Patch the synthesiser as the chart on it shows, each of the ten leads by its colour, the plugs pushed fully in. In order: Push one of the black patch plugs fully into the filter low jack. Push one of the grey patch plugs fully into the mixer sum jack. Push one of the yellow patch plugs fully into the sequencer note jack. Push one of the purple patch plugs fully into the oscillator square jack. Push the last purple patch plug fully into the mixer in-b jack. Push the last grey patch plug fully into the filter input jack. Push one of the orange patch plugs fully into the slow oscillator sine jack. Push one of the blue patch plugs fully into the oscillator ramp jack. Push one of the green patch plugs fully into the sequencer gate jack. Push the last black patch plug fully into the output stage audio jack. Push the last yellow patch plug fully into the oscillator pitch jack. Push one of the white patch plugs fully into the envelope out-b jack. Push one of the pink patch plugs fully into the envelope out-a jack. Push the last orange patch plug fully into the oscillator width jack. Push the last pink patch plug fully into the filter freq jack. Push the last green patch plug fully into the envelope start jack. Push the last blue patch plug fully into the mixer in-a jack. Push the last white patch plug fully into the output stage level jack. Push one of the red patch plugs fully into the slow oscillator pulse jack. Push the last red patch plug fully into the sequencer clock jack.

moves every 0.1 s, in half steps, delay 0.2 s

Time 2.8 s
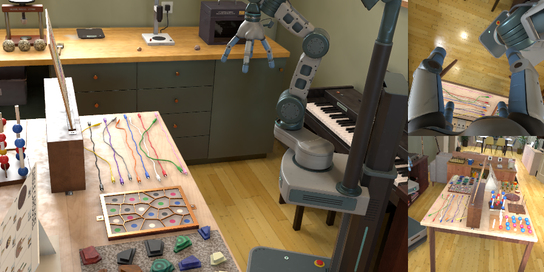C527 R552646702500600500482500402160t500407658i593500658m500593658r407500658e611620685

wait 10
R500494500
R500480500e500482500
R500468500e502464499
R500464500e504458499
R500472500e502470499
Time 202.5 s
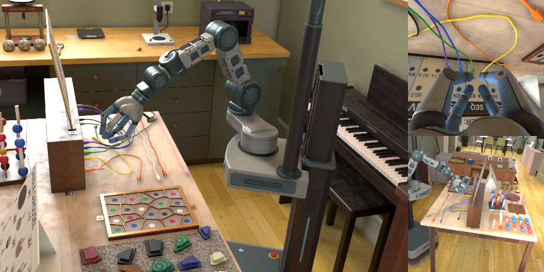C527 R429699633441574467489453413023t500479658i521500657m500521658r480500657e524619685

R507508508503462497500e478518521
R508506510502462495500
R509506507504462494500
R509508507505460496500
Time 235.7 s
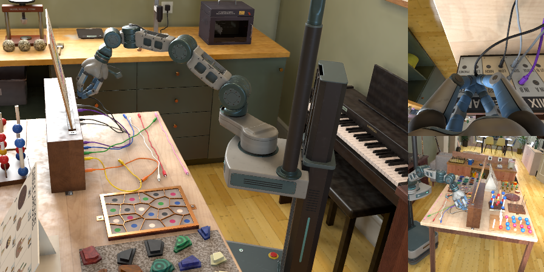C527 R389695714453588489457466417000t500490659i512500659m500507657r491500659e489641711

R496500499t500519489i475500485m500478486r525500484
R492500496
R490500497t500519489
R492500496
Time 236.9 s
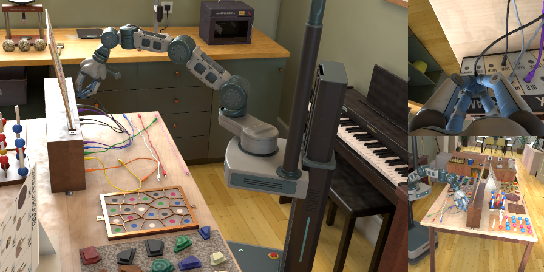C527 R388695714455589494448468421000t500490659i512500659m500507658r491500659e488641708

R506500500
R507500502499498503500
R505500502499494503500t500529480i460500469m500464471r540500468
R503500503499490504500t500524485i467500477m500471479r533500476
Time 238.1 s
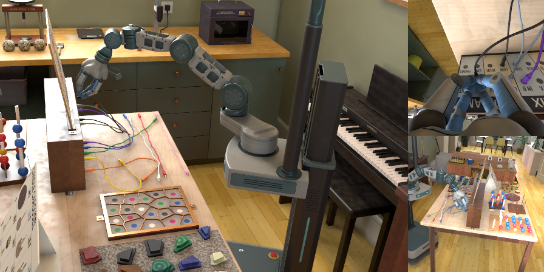C527 R388695714451587490455465418000t500490659i513500659m500508658r490500659e490640710

Rt500529481i461500471m500465472r539500470
Rt500531478i458500466m500462468r542500465
Rt500533475i455500461m500459463r545500460
hold
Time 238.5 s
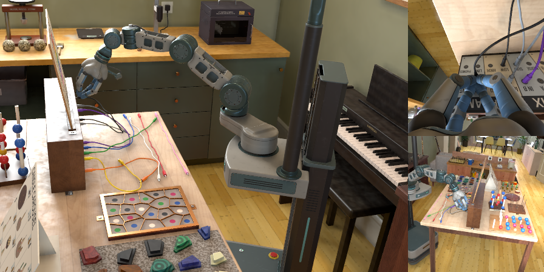C527 R388695714452587490455465418000t500490659i513500659m500507657r490500659e490641710

R499498496
R506498498
R508500499
R505500502500502500500t500530479i459500467m500463469r541500466
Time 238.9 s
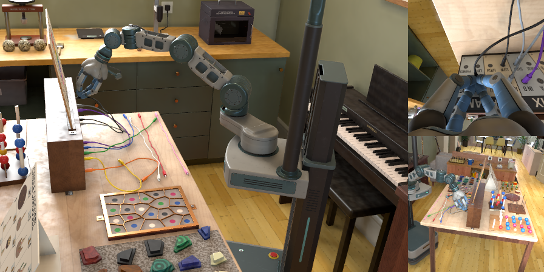C527 R388695714451587490455465418000t500490659i513500659m500507657r491500659e490640710

R503500503499506498500t500525484i466500475m500470477r535500474
R500500500499510498500t500520488i473500483m500477485r527500482
R499500498499508498500t500519490i475500485m500479487r525500484
R496500499
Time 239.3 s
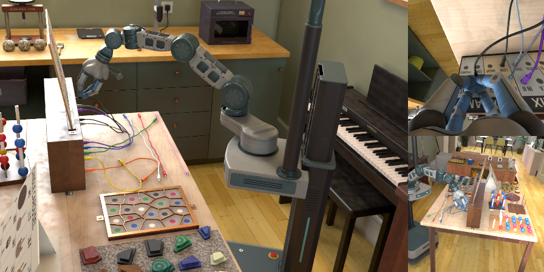C527 R389695714451587491452465419000t500490659i513500659m500507657r490500659e491639710

R493500498t500519489m500478486r526500484
R491500499
R493498498
R490498497t500521487i472500482m500475483r529500481
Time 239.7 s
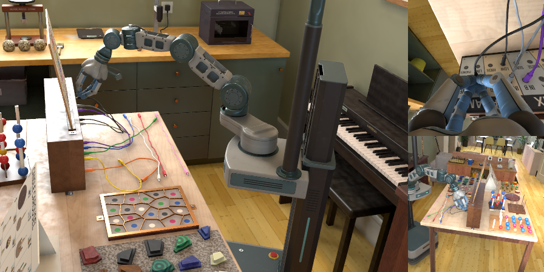C527 R388695714452587492450465421000t500490660i513500659m500508658r490500659e491639709

R492500496501500502500t500524485i468500478m500471479r533500477
Rt500527482i464500473m500467475r537500472
R494498494t500529480i460500469m500464471r540500468
Rt500532477i457500464m500461466r544500463
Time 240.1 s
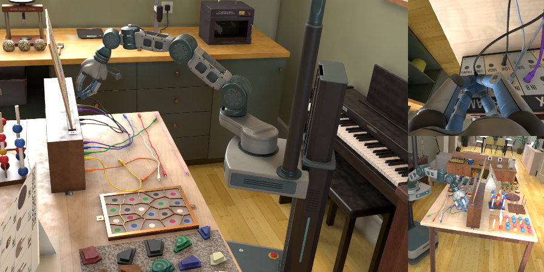C527 R388695714452588493450466421000t500490659i513500659m500507658r490500659e490640709

Rt500533475i455500461m500459463r545500460
R494500496
R501500497m500460464
R506498500
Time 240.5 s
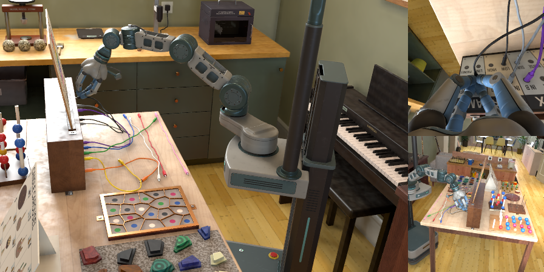C527 R388695714452588493449466421000t500490659i513500659m500506657r490500659e490640708

R507500502
R505500502501502502500
R503498501499506503500t500528480i461500470m500466472r539500469
R502498499499508504500t500523485i468500478m500473480r532500477
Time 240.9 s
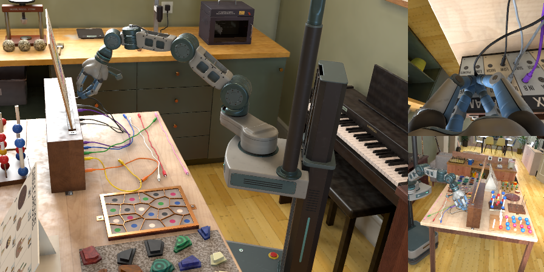C527 R389695714451587493450465421000t500491659i513500659m500506657r490500659e491639709

Rt500518490i475500485m500479487r526500484
R496500499
R491500499t500519489m500479486
R490502497
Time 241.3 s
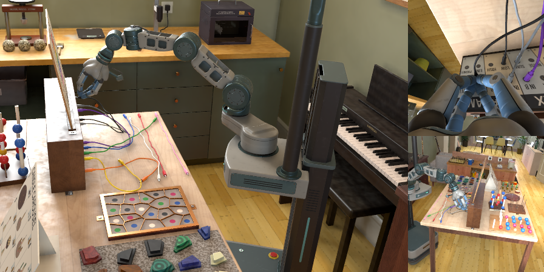C527 R389695714449586494448464423000t500490659i513500659m500507658r490500660e493638708

R492500496
R492498496t500522486i471500480m500474482r530500479
R492498496t500525484i467500476m500471478r534500475
R492498496t500527482i463500473m500467474r538500471
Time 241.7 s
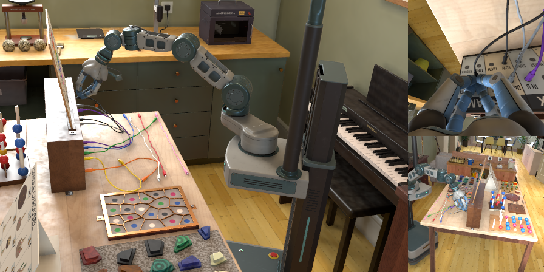C527 R388695714450586495447464423000t500490659i513500659m500507658r490500660e492639708

Rt500530479i460500468m500464470r541500466
Rt500532477i456500464m500461466r544500462
Rt500533475i455500462m500460464r546500460
hold
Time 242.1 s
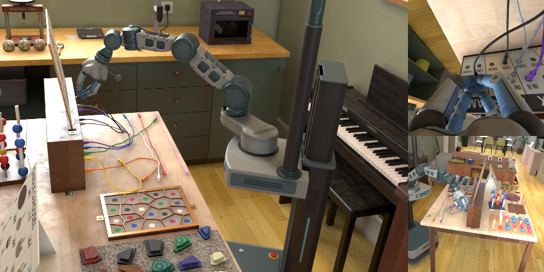C527 R388695714450586495447465423000t500490659i513500659m500506657r490500659e492639708

hold
hold
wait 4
R501500496
R506500498
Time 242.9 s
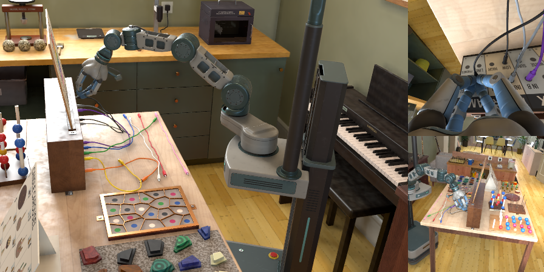C527 R388695714450586495447465423000t500490659i513500659m500506657r490500659e492639708

R506500500500500500500
R505500502499498498500t500529480i461500470m500466472r540500468
R503504501501494496500t500523485i468500478m500473480r533500477
R500504500500490494500t500518489i475500485m500480487r526500484
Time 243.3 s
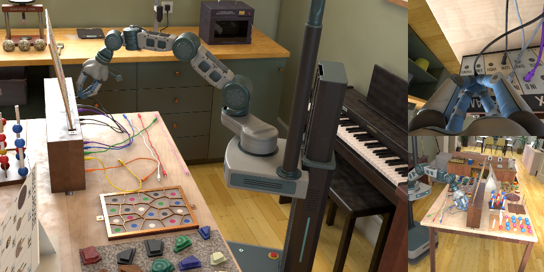C527 R389695714449586495448464423000t500490659i513500659m500506657r490500659e493638708

R497502499501492496500
R496500499
R493500498
R490500497
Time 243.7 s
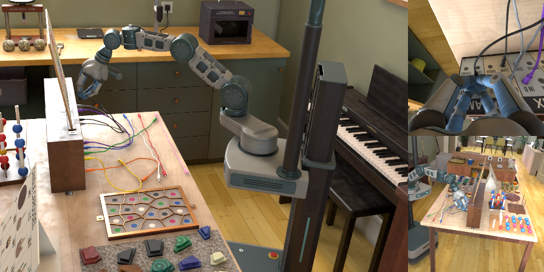C527 R389696714453588492450466420000t500490659i513500659m500507657r490500660e491639709

R492500496
R495498498
hold
R497500499t500520488i473500483m500478485r528500482
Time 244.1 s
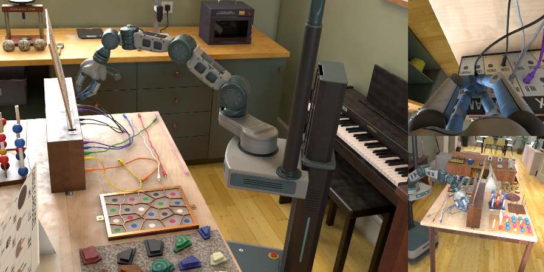C527 R387696713453588492450466420000t500490659i513500659m500507657r489500660e489640708

Rm500477485r529500481
Rt500521488i472500482m500476484
Rt500521487i471500481m500476483r530500480
R498500501t500522486i470500480m500474482r531500478
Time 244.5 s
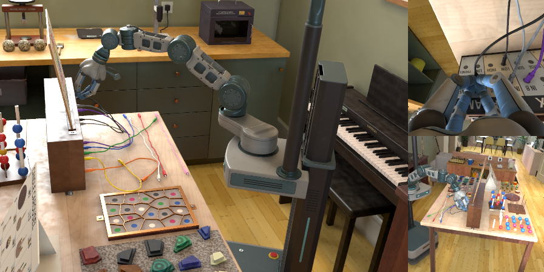C527 R387696713453588492450466420000t500490659i513500659m500507657r490500660e488641708

R495500498499500504500t500523486i469500479m500474481r532500478
R492500496498500511500i468500479m500473481r533500477
R495500498496500525500t500524485i467500478m500472480r534500476e541496515
R497500497494500536500t500527483i464500474m500469476r537500472
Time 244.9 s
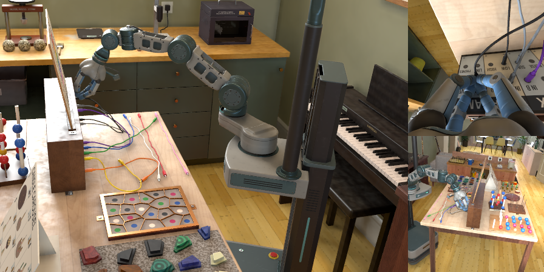C527 R386696713451587492451465420000t500490659i513500659m500506657r490500660e489641708

R498500494493498541500t500529480i460500469m500465471r541500467
R494502494495498534500t500532477i457500465m500462467r544500463
R488500491496500520500t500533475i455500461m500460464r546500459
R484498491498500507500
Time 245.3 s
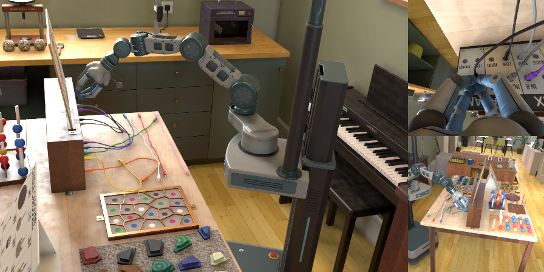C527 R386696713432573489461452422000t500490659i513500659m500506657r490500659e499639711

R484498491501498496500
R482498491502498493500
hold
R487500492
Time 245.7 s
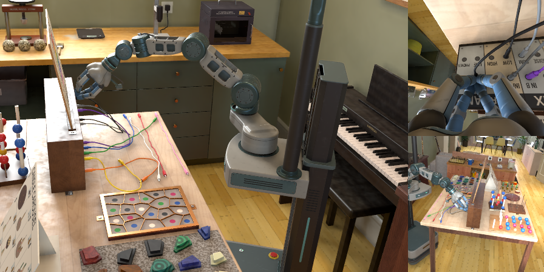C527 R386695713432572489461451422000t500490659i513500659m500506657r490500659e501639712

hold
hold
R494500496t500531477i458500465m500464468r543500463
R500498500t500517488i473500481m500480484r526500480
R501498502t500499496i496500494m500503497r502500494
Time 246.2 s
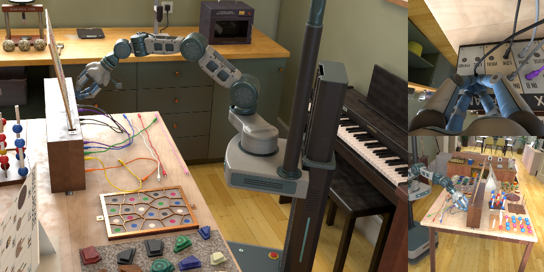C527 R386695713433573489460452422000t500490659i513500659m500506657r490500659e500639711

R503498501t500491498i506500498m500513501r491500498
R505500502498494507500t500490499i507500499m500513502
R511502507497486510500t500491500i507500500
R513502508498484511500t500496501i503500501r496500501
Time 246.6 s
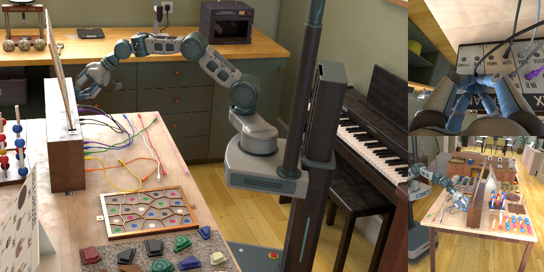C527 R385695712432572488462451421004t500487657i515500657m500510655r487500657e500638712

R511502509497486510500t500500501
R509502501498490507500
Rt500502500
R501500496498498501500
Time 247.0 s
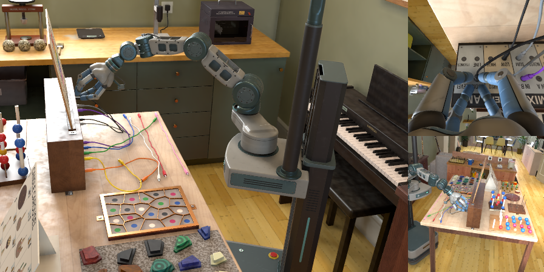C527 R388695713428567480473448419022t500479657i520500657m500520658r481500657e504639716

R499500498
hold
hold
Rt500505500i495500500m500495500r505500500
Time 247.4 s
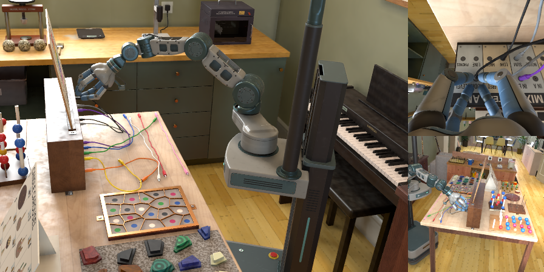C527 R388695713428566478476446419020t500480657i520500658m500520658r480500658e504640717

hold
Rt500505500i495500500m500495500r506500500
Rt500505500i494500500m500495500r506500500
Rt500505500i494500500m500495500r505500500
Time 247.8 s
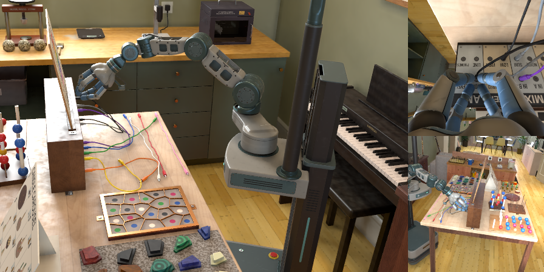C527 R388696714428566478476446419013t500484658i517500658m500517658r483500658e504640717

Rt500505500i494500500m500495500r506500500
Rt500506499i493500499m500494499r506500499
Rt500506499i493500499m500493499r506500499
Rt500513493i480500489m500482490r519500489
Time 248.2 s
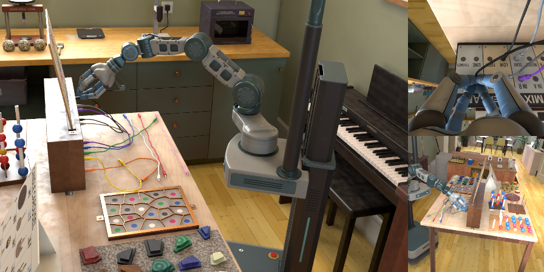C527 R388695714428566478476446419004t500489658i513500659m500512658r488500659e504640717

Rt500524484i464500474m500466475r535500474
Rt500532476i455500460m500456461r546500460
Rt500529479i458500465m500460467r541500466
Rt500531477i455500461m500458463r544500462
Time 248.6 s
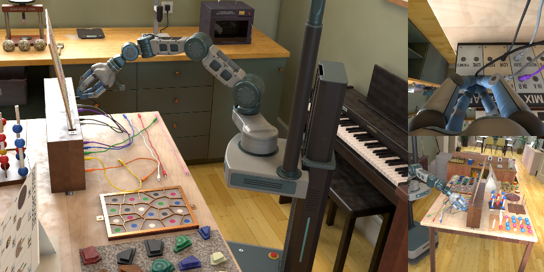C527 R389696714428566478476446419000t500491658i510500659m500509658r490500658e504640717

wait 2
R494498496
R492498494
R487500492
R484500491
R482498490
R481498488501498504500
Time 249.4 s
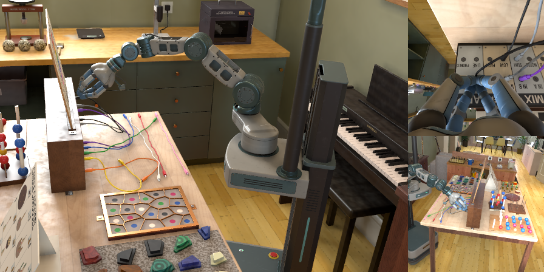C527 R388696714428566479475447419000t500491658i510500659m500508658r491500658e504640717

R480498486
hold
hold
R489498493t500528480i459500466m500462468r540500467
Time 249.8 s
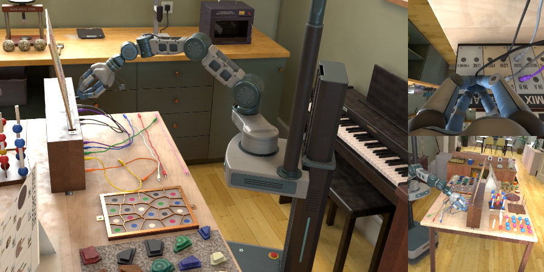C527 R388696714429567479474448419000t500491658i510500659m500508658r491500658e503640717

R497498499t500513489i477500482m500480484r522500483
R500500500t500495497i501500495m500503497r498500496
R503500501t500489500i511500499m500512500r488500499
R508498504t500489501i511500500
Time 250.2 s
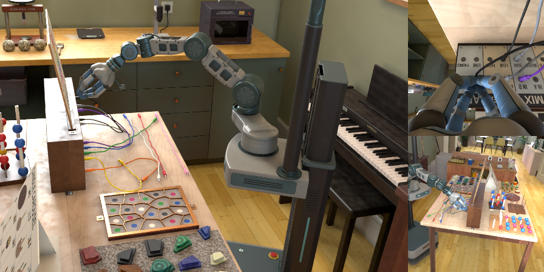C527 R388696713429567479475447419000t500490658i510500659m500509658r491500658e504639717

R513496508
R525492510t500498501i503500501r497500501
R537486510500502500500
R560472502499506498500
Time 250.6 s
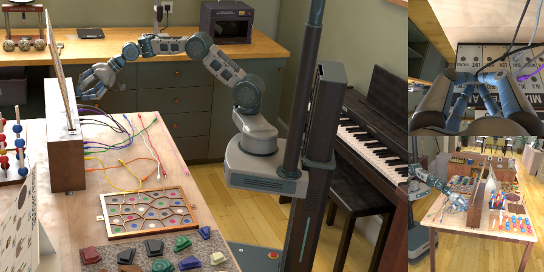C527 R389695714428566478476447419021t500479657i520500657m500519657r480500657e505639717

R576466488501512496500
R575476461500522494500t500500499
R564492433501532491500
R550504419502536489500
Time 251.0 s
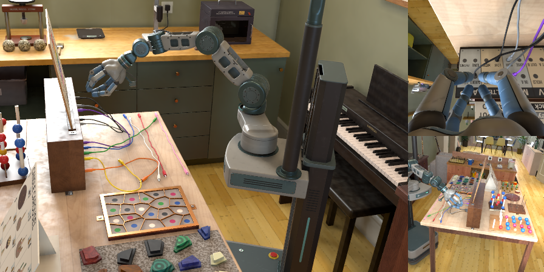C527 R401690715427566482472447420022t500479658i521500658m500521658r479500658e517631716

R548506418502536489500
R544508419500536489500e521486438
R542508420500538489500
R543508417499538490500
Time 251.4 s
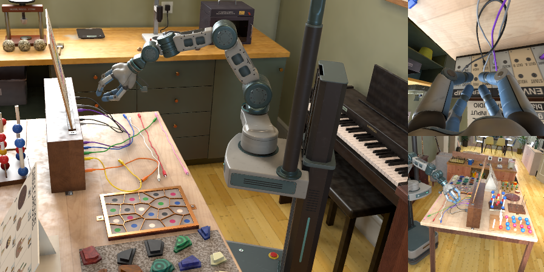C527 R414690700429571499450450429022t500479657i521500658m500521658r479500658e528622702

R541510418499538490500
R541512418499538490500
R539514417499538490500
R536518415497538491500
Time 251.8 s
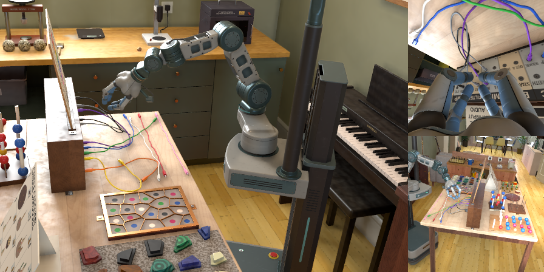C527 R423692684436575517430453446022t500479657i521500658m500521658r479500658e529621691

R532522415497538491500
R529526414497536491500
R527532412495536491500e452538417
R525536415495538493500
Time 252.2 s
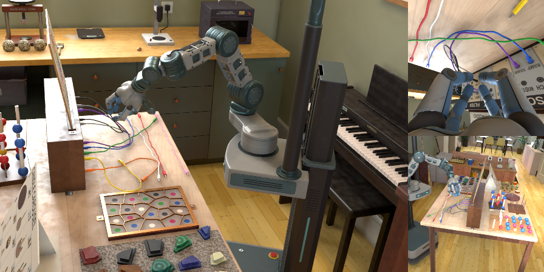C527 R431695667448580530416457468022t500479657i521500658m500521658r479500658e523623677

R524538416495538493500
R520540417494536494500
R518540424494534494500
R511538447494526496500
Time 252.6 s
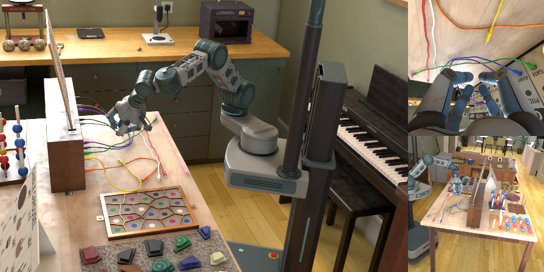C527 R437702650462584539408461494022t500479657i521500658m500521658r479500658e513631660

R503534471497518497500
R497524497
R495512504
R496506506
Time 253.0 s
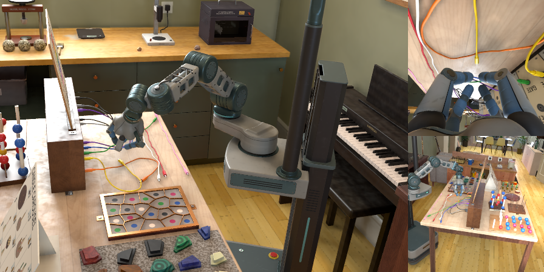C527 R440710638473586543408464514022t500479657i521500658m500521658r479500658e506637647

R499502503
hold
hold
hold
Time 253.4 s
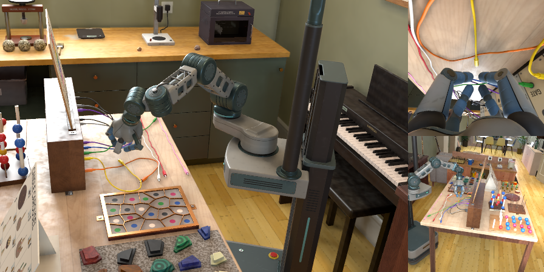C527 R439712639474586543408465514022t500479657i521500658m500521658r479500658e505638647

R498518501498496501500
R499536503497492499500
R499548504497488499500
R499550503497488499500
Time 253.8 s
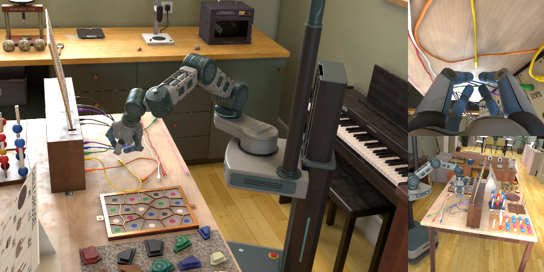C527 R439715639473587542407465513022t500479657i521500658m500521658r479500658e505639648

R500536500
R500520500
R502510499
R502506499e505512502
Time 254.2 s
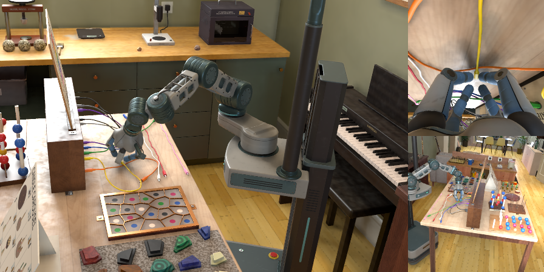C527 R439723639471587539406466507022t500479657i521500658m500521658r479500658e507643651

R500502500e503508501
hold
hold
hold
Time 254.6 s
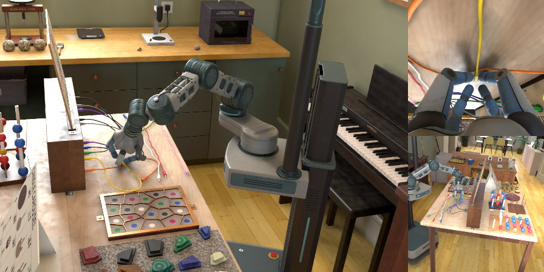C527 R439725639471587539406466507022t500479657i521500658m500521658r479500658e507644651

Rt500504501i495500500m500495500r505500500
R500498500
Rt500505500i494500500m500495500r506500500
R500498500t500506500i494500500m500495500r506500500
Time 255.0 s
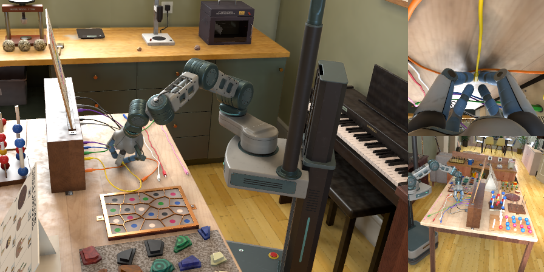C527 R439725639471587539406466507018t500481658i518500658m500519658r481500658e507644651

Rt500506500i494500500m500495500r506500500
Rt500507499i492500499m500495500r506500500
Rt500509498i491500498m500494499r506500499
Rt500509498i490500497m500494499r506500499
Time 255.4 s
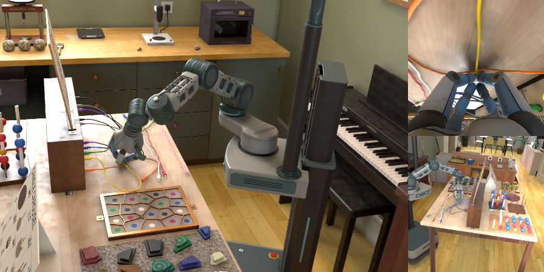C527 R439724639471587539406466507009t500485659i516500660m500513658r488500658e507644651

Rt500506498i493500497m500497499r503500499
Rt500512494i482500491m500488494r513500493
Rt500518490i473500485m500479488r522500487
Rt500522487i467500480m500473483r528500482
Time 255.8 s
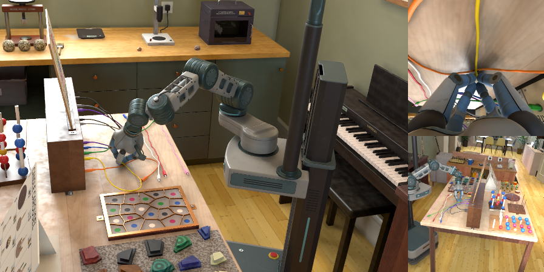C527 R439724639471587539406466507005t500487660i515500661m500511659r490500659e507644651

hold
Rr526500483
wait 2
R500496500t500526483i462500472m500468476r533500475
R500494500t500527482i460500470m500466474r535500473
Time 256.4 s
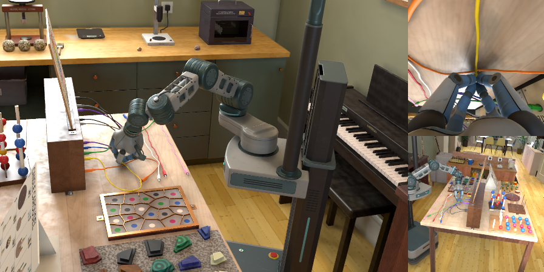C527 R439724639471587539406466507002t500488659i513500660m500509658r491500658e507644651

R500488500
R500478500t500527482m500466474r535500473
R501460504
R502444512
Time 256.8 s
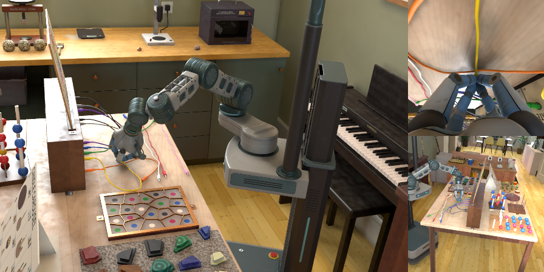C527 R439723639471587539406466508001t500489659i512500660m500509658r492500658e507643651

R502430537500492500500
R503428564500482500500
R506436585500474500500
R504448583500466500500
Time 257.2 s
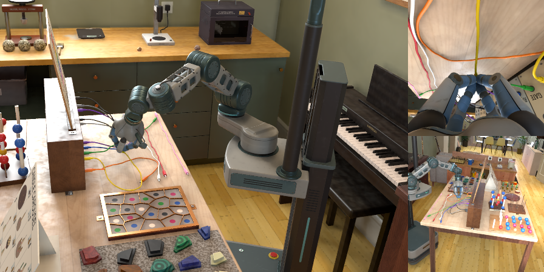C527 R439712642470587538406465505001t500489659i512500660m500509658r492500658e509636654

R501460563500462500500
R500468542500462500500
R500474523500462500500e541482545
R497478510500462500500
